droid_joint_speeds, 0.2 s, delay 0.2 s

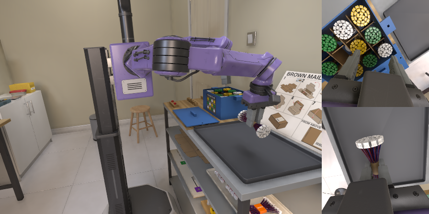R joints 134 84 37 102 -50 -92 -47, 448 -433 130, 0 18 -98, 100 -2 0, 17. L joints 107 7 71 64 -34 -87 30, 573 -37 212, 0 -20 -98, -72 -67 14, 68. Torso joints 758. Base. Camera -6 -997 407, 18 94 -29, 97 -21 -7

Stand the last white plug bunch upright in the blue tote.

[-0.10, -0.31, 0.14, 0.06, 0.54, 0.40, -0.08, 0.92, -0.05, 0.28, 0.28, 0.42, -0.09, 0.40, 0.00, 0.28, -0.002, 0.000, 0.000, 0.00]
